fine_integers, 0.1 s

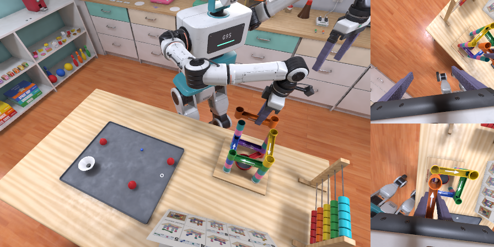R 504 -72 281, -12 -8 -99, 61 -79 0, 25. L 496 246 439, 0 0 -100, 0 -100 0, 128. Base. Camera 796 -585 899, -54 30 -78, 50 87 -2
50393,-7170,28092,29292,9913,-2143,2490,49634,24551,43877,31413,36,2,12800,0,0,0

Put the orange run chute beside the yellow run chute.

51135,-6320,27705,29170,9954,-2158,8,49613,24510,43897,31404,34,-4,12800,11,-12,-1
